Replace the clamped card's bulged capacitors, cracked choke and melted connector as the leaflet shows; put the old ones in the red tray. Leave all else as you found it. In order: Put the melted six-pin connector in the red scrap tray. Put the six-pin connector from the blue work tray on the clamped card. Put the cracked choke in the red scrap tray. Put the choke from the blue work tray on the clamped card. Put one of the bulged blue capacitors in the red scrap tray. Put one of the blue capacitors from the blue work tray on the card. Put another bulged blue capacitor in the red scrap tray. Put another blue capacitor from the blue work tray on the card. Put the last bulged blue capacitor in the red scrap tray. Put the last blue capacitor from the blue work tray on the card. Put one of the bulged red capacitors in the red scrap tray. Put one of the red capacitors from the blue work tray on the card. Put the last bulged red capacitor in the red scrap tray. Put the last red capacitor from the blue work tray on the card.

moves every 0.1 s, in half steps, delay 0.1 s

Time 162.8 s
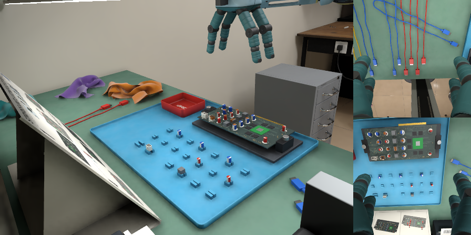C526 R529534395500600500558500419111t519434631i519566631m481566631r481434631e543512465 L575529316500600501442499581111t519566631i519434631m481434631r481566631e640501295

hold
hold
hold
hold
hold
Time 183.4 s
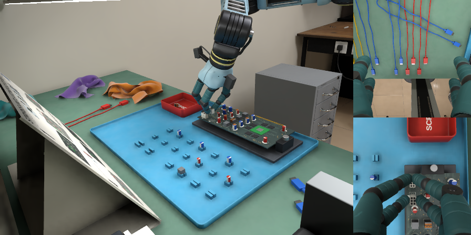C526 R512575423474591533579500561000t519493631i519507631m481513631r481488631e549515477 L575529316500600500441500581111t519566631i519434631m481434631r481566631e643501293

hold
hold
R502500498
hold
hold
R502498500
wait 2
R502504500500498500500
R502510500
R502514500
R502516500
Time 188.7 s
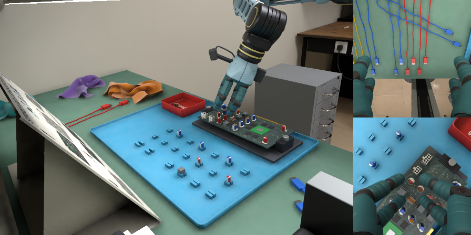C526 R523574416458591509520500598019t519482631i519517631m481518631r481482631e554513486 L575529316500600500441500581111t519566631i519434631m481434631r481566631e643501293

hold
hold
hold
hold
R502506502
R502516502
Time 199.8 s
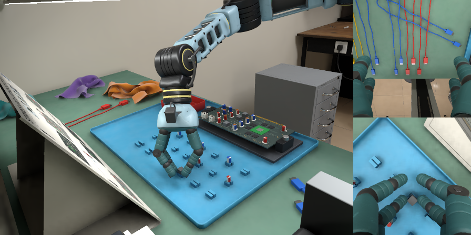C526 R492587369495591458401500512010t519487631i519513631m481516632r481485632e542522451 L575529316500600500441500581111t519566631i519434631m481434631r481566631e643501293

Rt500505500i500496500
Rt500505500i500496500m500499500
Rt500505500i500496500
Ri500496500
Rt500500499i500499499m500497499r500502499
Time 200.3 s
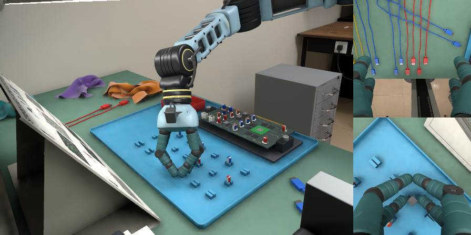C526 R492587369495591458401500512000t519494631i519508631m481517631r481484631e542522451 L575529316500600500441500581111t519566631i519434631m481434631r481566631e643501293

Rt500500499i500499499
Rt500502499i500497499m500496499r500504499
R502496502
R502492502
R502488500
R504482499
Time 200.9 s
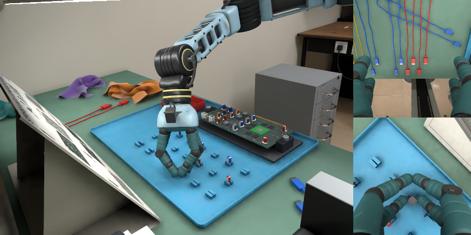C526 R492587369495591458401500512000t519494631i519508631m481516631r481485631e542522451 L575529316500600500441500581111t519566631i519434631m481434631r481566631e643501293

R504476499
R504472501
R502470502
R502474500
R502480500
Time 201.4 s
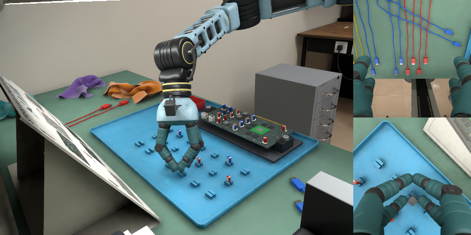C526 R492583369495591458401500512000t519494631i519507631m481516631r481485631e542520452 L575529316500600500441500581111t519566631i519434631m481434631r481566631e643501293

hold
hold
hold
hold
R511480511e500486512
R523464523
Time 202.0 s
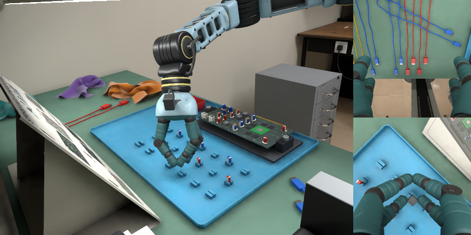C526 R492581369495591458401500512000t519494631i519507631m481516631r481485631e542519452 L575529316500600500441500581111t519566631i519434631m481434631r481566631e643501293

R545452549
R564454574
R585466596
R597480610
R604490617
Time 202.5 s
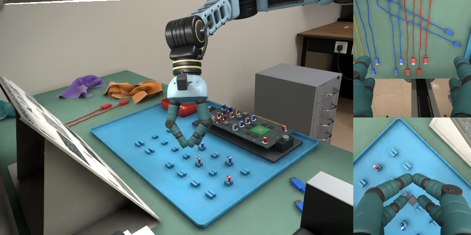C526 R500574378494590458401499513000t519494631i519507631m481516631r481485631e544515466 L575529316500600500441500581111t519566631i519434631m481434631r481566631e643501293

R606496619502500498500
R606498617
R601500612
R589508595
R570512575
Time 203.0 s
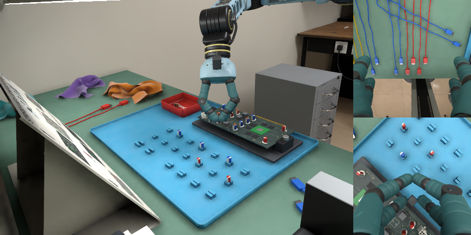C526 R519573400493590458401499513000t519494631i519507631m481516631r481485631e558512491 L575529316500600500441500581111t519566631i519434631m481434631r481566631e643501293

R547516550
R526512527
R512508513
R506506503
R504502501
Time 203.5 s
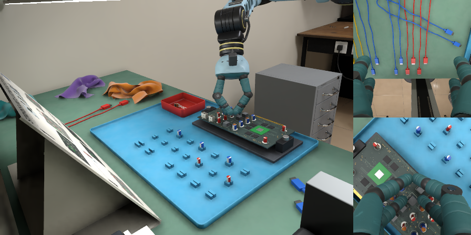C526 R528575410494591458401500513000t519494631i519507631m481516631r481485631e566510499 L575529316500600500441500581111t519566631i519434631m481434631r481566631e643501293

hold
hold
R502504500
R502510500
R502514500
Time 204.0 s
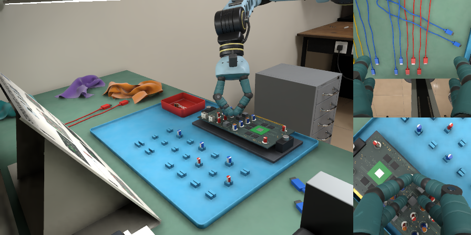C526 R528576410495591458401500513000t519494631i519507631m481516631r481485631e566510500 L575529316500600500441500581111t519566631i519434631m481434631r481566631e643501293

R502516500
R502514500
R504510499
R504508499
R504506499
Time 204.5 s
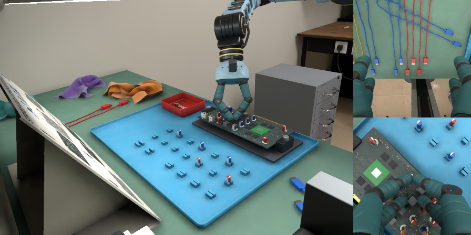C526 R528579410495591458401500513000t519494631i519507631m481516631r481485631e566511499 L575529316500600500441500581111t519566631i519434631m481434631r481566631e643501293

hold
R502504500
R502504500
hold
hold
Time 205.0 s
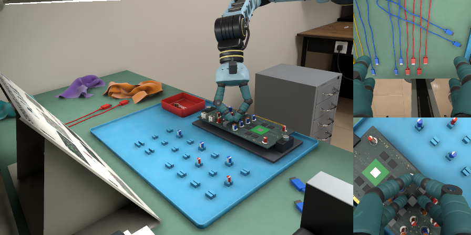C526 R528580411495591458401500513000t519494631i519507631m481515631r481485631e566511499 L575529316500600500441500581111t519566631i519434631m481434631r481566631e643501293

hold
hold
R502500500
hold
R502502500
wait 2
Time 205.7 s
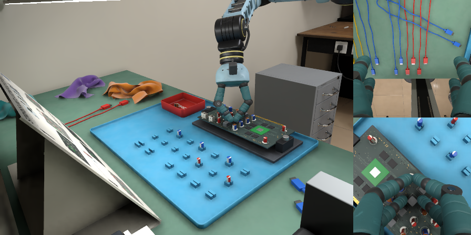C526 R528580411495591458401500513000t519494631i519507631m481515631r481485631e566511499 L575529316500600500441500581111t519566631i519434631m481434631r481566631e643501293

Ri500498499
Rt500498500i500501499m500498499r500502500
Rt500492500i500506500m500501500r500499500
Rt500489500i500509500m500502500r500498500
Rt500491500i500509500r500498500
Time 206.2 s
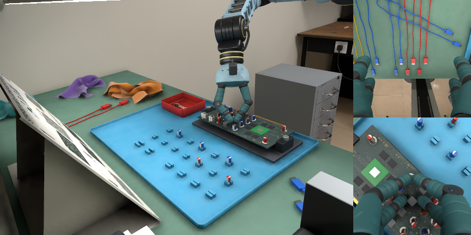C526 R528581411495591458401500513000t519493631i519508631m481515631r481485631e566511499 L575529316500600500441500581111t519566631i519434631m481434631r481566631e643501293

Rm500502500r500498500
Rm500503500
hold
hold
Rm500501500r500499500
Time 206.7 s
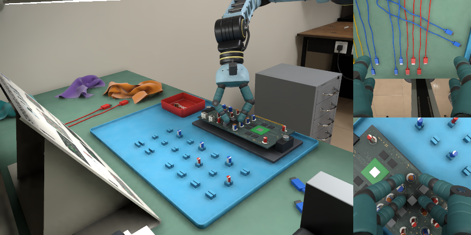C526 R528581411495591458401500513019t519483631i519518631m481518631r481482631e566511499 L575529316500600500441500581111t519566631i519434631m481434631r481566631e643501293

hold
Rm500499500
hold
hold
hold
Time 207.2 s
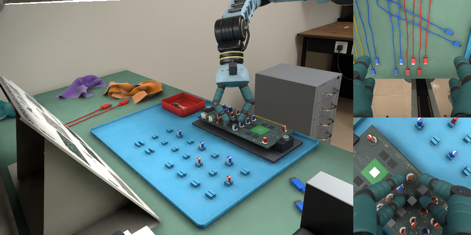C526 R528581411495591458401500513019t519482631i519518631m481518631r481482631e566511499 L575529316500600500441500581111t519566631i519434631m481434631r481566631e643501293

R502490500r500501500
R502482500
R502474500
R506470499
R520466497t500501500i500498500m500498500r500502500
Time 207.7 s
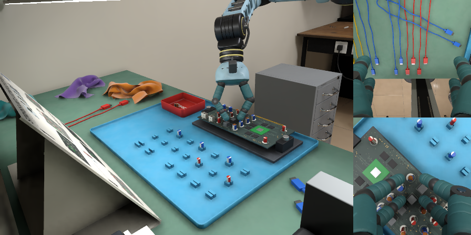C526 R528579411495591458401500513019t519482631i519518631m481518631r481483631e566511499 L575529316500600500441500581111t519566631i519434631m481434631r481566631e643501293

R536466495t500502500i500497500
R549478491t500501500i500498500
R555498491i500499500m500500501
R545510492t500501500i500498500m500498500r500502500
R528512496i500499500m500499500r500501500
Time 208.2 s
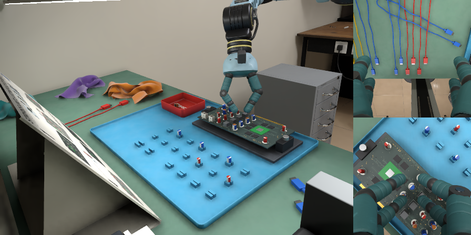C526 R533574410494591458401500513015t519484631i519516631m481516631r481484631e568510501 L575529316500600500441500581111t519566631i519434631m481434631r481566631e643501293

R514508498i500498499m500498499r500502499
R506504499i500501500m500499500r500499500
Ri500501500m500500501r500499500
Rm500501500
hold
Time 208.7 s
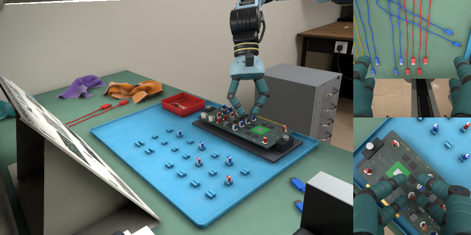C526 R537576409495591458401500513014t519485631i519515631m481515631r481485631e569510501 L575529316500600500441500581111t519566631i519434631m481434631r481566631e643501293

hold
R502508500
R502516500
R502520500
R502520500
R502516500
R504512499
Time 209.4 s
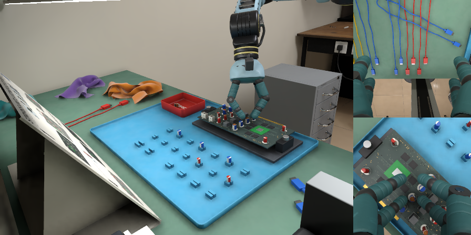C526 R537578409495591458401500513014t519485631i519515631m481516631r481485631e568510501 L575529316500600500441500581111t519566631i519434631m481434631r481566631e643501293

hold
R504504499
hold
hold
hold
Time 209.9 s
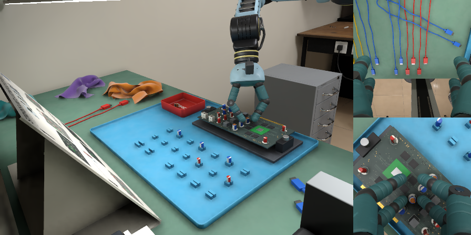C526 R537581409495591458401500513014t519485631i519515631m481516631r481485631e568510501 L575529316500600500441500581111t519566631i519434631m481434631r481566631e643501293

Rt500505500i500496500m500496500r500504500
hold
Rt500505500i500496500m500496500r500504500
Rt500505500i500496500m500496500r500504500
Rt500505500i500496500m500496500r500502500
Rt500505500i500496500m500501500r500499500
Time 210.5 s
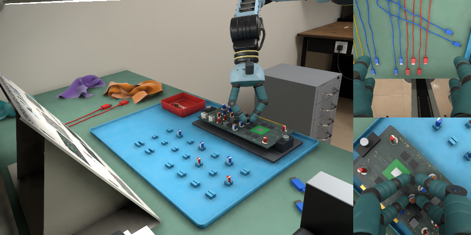C526 R537581409495591458401500513005t519490631i519511631m481512631r481488631e568510500 L575529316500600500441500581111t519566631i519434631m481434631r481566631e643501293

Ri500496500m500501500
Ri500496500
R502498500t500502499i500498499m500496499r500504499
R502496500r500504499
R502492500i500498499r500504499
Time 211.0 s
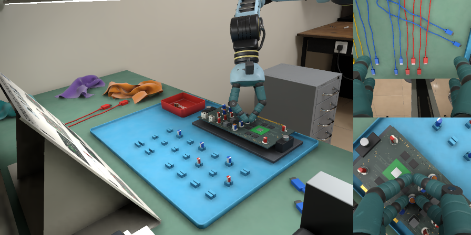C526 R537581409495591458401500513000t519494631i519508631m481512631r481488631e568510500 L575529316500600500441500581111t519566631i519434631m481434631r481566631e643501293

R502486500
R502480500
R502474500
R502470500
R502472500
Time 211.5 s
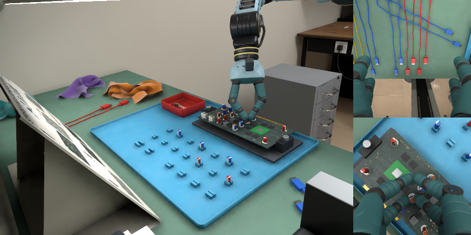C526 R537578409495591458401500513000t519495631i519508631m481511631r481488631e568510501 L575529316500600500441500581111t519566631i519434631m481434631r481566631e643501293

R502478500
hold
R502492500
hold
hold
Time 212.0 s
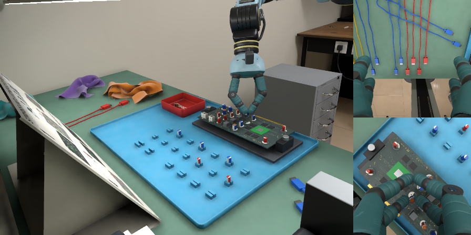C526 R537575409495591458401500513000t519495631i519508631m481511631r481488631e569510501 L575529316500600500441500581111t519566631i519434631m481434631r481566631e643501293

hold
R490492513
R476488531e514500512
R453488557e522500517
R436492577e527500521
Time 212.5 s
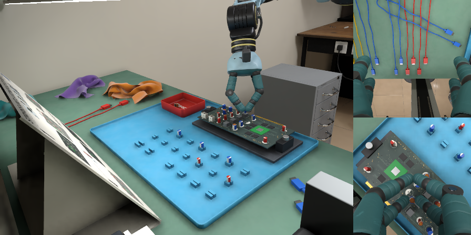C526 R534573411495591458401500513000t519495631i519508631m481511631r481488631e570509502 L575529316500600500441500581111t519566631i519434631m481434631r481566631e643501293

R420496593e527498521
R411498603e522498515
R405498609e513500508
R402498612e504502503
R404498614
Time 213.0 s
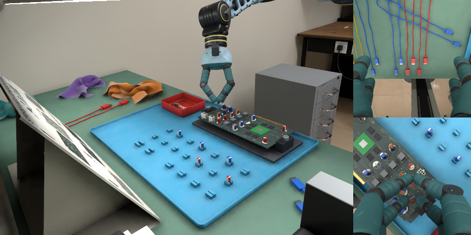C526 R518573429495591458401501513000t519495631i519508631m481511631r481489631e575509505 L575529316500600500441500581111t519566631i519434631m481434631r481566631e643501293

R404500612
R405504609
R411514603
R425528587
R444540566
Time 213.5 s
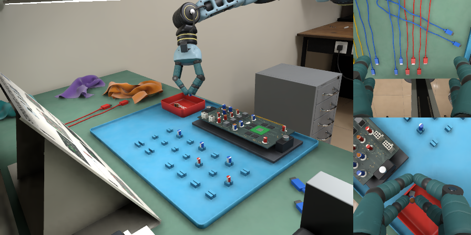C526 R500574450496590458401501512000t519495631i519508631m481511631r481489631e572510504 L575529316500600500441500581111t519566631i519434631m481434631r481566631e643501293

R467536541
R483522522
hold
hold
hold
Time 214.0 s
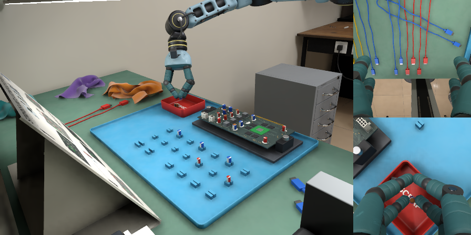C526 R494579457495591458401500513000t519495631i519508631m481511631r481489631e568511501 L575529316500600500441500581111t519566631i519434631m481434631r481566631e643501293

hold
R504510499
R504520499
R504526499
R502524500
R502516500
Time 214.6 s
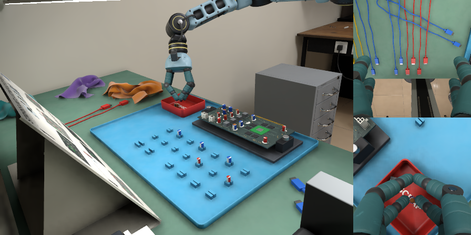C526 R494582457495591458401500513000t519495631i519508631m481511631r481489631e568511501 L575529316500600500441500581111t519566631i519434631m481434631r481566631e643501293

hold
Rt500499499i500500499m500498499r500501499
Rt500494500i500504500m500501500r500499500
Rt500491500i500506500m500503500r500497500
Rt500492500i500506500m500504500r500497500
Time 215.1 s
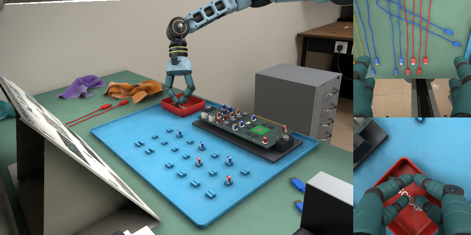C526 R494584457495591458401500513000t519494631i519509631m481512631r481488631e567511500 L575529316500600500441500581111t519566631i519434631m481434631r481566631e643501293

Rt500495500
Rm500501500
hold
hold
R502486500
